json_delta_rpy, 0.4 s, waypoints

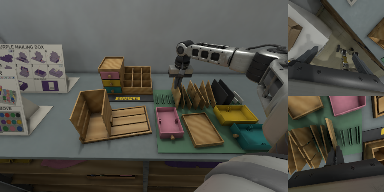R 483 -462 950, 0 0 -100, 50 87 0, 4. L 401 339 1158, 0 0 -100, 0 -100 0, 110. Base. Head -30 41. Camera 113 -42 1342, 65 -37 -66, -49 -87 0

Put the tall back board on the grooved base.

{"right": {"position": {"x": -0.2, "y": -0.2, "z": 55.3}, "rotation": {"roll": 0.0, "pitch": -0.1, "yaw": 0.0}, "grip": 0.00}, "left": {"position": {"x": -0.2, "y": 0.2, "z": 0.0}}}
